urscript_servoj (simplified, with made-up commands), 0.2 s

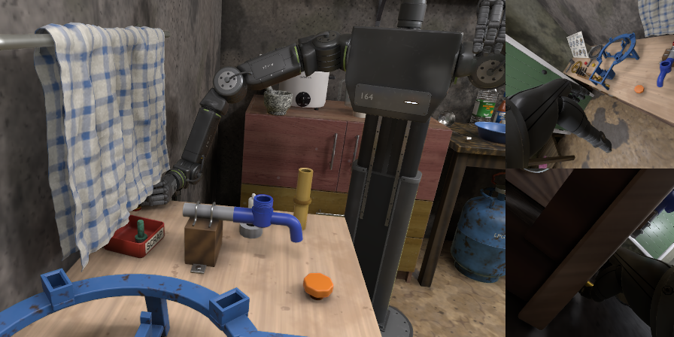R joints 56 58 -122 58 -82 -60 99, 561 -511 873, 85 -52 -4, 52 85 0, 6, tips 12 25 104, 13 50 105, 5 36 62, -9 34 55, -18 33 50. L joints -10 135 46 125 109 -66 64, 411 166 1307, 0 0 -100, -100 0 0, 81, tips 13 10 103, 18 -89 104, 3 -89 105, -11 -90 102, -24 -88 86. Torso joints 801. Base. Camera 1178 146 1315, -82 -43 -36, -49 87 6
right: servoj([0.9724, 1.0070, -2.1345, 1.0143, -1.4325, -1.0533, 1.7244])
right: rq_move(237)
right: set_thumb([0.012, 0.025, 0.104])
right: set_index([0.013, 0.050, 0.105])
right: set_middle([0.005, 0.036, 0.062])
right: set_ring([-0.009, 0.034, 0.055])
right: set_little([-0.018, 0.033, 0.050])
left: servoj([-0.1807, 2.3619, 0.8073, 2.1739, 1.9087, -1.1495, 1.1226])
left: rq_move(0)
left: set_thumb([0.013, 0.010, 0.103])
left: set_index([0.018, -0.089, 0.104])
left: set_middle([0.003, -0.089, 0.105])
left: set_ring([-0.011, -0.090, 0.102])
left: set_little([-0.024, -0.088, 0.086])
set_torso([0.801])
set_base([0.000, 0.000, 0.0000])

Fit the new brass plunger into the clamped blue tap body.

right: rq_move(251)
right: set_thumb([0.012, 0.028, 0.104])
right: set_index([0.013, 0.047, 0.105])
right: set_little([-0.018, 0.033, 0.049])
set_base([0.000, 0.000, 0.0003])
